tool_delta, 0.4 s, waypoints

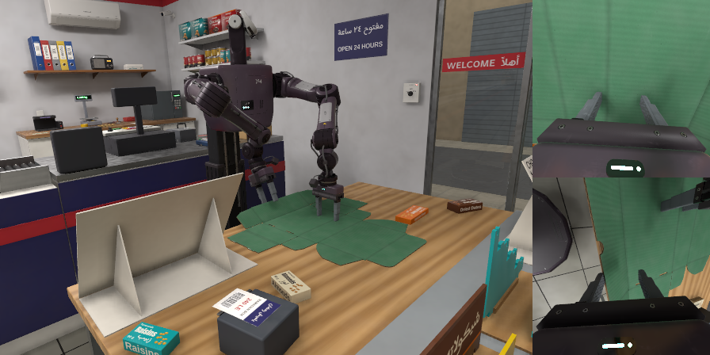R -6 432 1292, 28 90 -33, 59 -43 -68, 61. L 208 478 1230, 0 100 0, -66 0 75, 69. Base. Camera 493, -1 25 97, 100 5 0

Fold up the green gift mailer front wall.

R503571514545500501499 L500504510500500500501 B500500500
